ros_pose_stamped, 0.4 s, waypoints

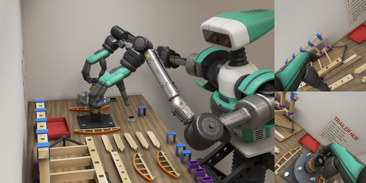R 565 -309 1056, 3 1 -100, 100 8 3, 31, tips 5 27 122, 25 72 126, 4 74 126, -12 65 121, -28 68 110. L 583 110 1094, 0 0 -100, -100 0 0, 96, tips 15 12 123, 21 -106 124, 4 -106 125, -13 -107 122, -28 -104 102. Base. Camera 819 1328 1541, -25 -92 -31, -97 25 2
right_pose: {position: {x: 0.5655, y: -0.3091, z: 1.0557}, orientation: {x: 0.679, y: 0.734, z: 0.013, w: 0.010}}
right_gripper: {position: 0.0305}
right_thumb: {thumb_x: 0.0048, thumb_y: 0.0271, thumb_z: 0.1223}
right_index: {index_x: 0.0245, index_y: 0.0717, index_z: 0.1256}
right_middle: {middle_x: 0.0039, middle_y: 0.0735, middle_z: 0.1261}
right_ring: {ring_x: -0.0120, ring_y: 0.0652, ring_z: 0.1212}
right_little: {little_x: -0.0279, little_y: 0.0677, little_z: 0.1095}
left_pose: {position: {x: 0.5834, y: 0.1100, z: 1.0943}, orientation: {x: 0.708, y: -0.706, z: -0.001, w: 0.001}}
left_gripper: {position: 0.0960}
left_thumb: {thumb_x: 0.0151, thumb_y: 0.0120, thumb_z: 0.1231}
left_index: {index_x: 0.0211, index_y: -0.1057, index_z: 0.1242}
left_middle: {middle_x: 0.0040, middle_y: -0.1062, middle_z: 0.1253}
left_ring: {ring_x: -0.0125, ring_y: -0.1069, ring_z: 0.1215}
left_little: {little_x: -0.0281, little_y: -0.1044, little_z: 0.1022}
base: {forward: 0.0000, left: 0.0000, turn_left: 0.000}

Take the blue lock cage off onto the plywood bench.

right_pose: {position: {x: 0.5599, y: -0.3060, z: 1.0633}, orientation: {x: 0.677, y: 0.735, z: 0.013, w: 0.010}}
right_gripper: {position: 0.0177}
right_thumb: {thumb_x: 0.0179, thumb_y: 0.0435, thumb_z: 0.1190}
right_index: {index_x: 0.0212, index_y: 0.0593, index_z: 0.1227}
right_middle: {middle_x: 0.0039, middle_y: 0.0627, middle_z: 0.1226}
right_ring: {ring_x: -0.0120, ring_y: 0.0651, ring_z: 0.1213}
right_little: {little_x: -0.0278, little_y: 0.0675, little_z: 0.1095}
left_pose: {position: {x: 0.5832, y: 0.1100, z: 1.0945}, orientation: {x: 0.708, y: -0.707, z: -0.001, w: 0.001}}
base: {forward: 0.0001, left: 0.0000, turn_left: 0.000}
